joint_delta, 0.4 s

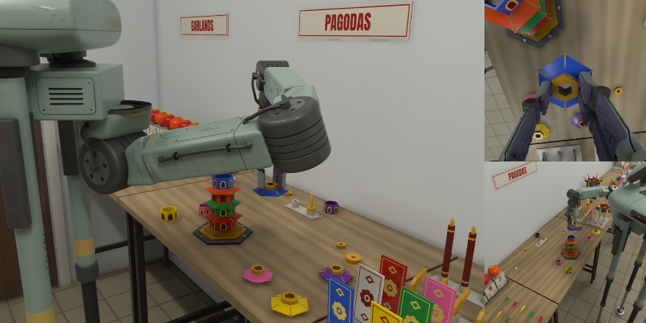R joints 36 102 -72 126 -70 97 -18, 543 180 174, 1 0 -100, 93 37 1, 35. Torso joints 617. Base. Camera 402 -844 507, 7 96 -27, 100 -7 1

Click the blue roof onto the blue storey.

R415556550515578491569465 B500500500
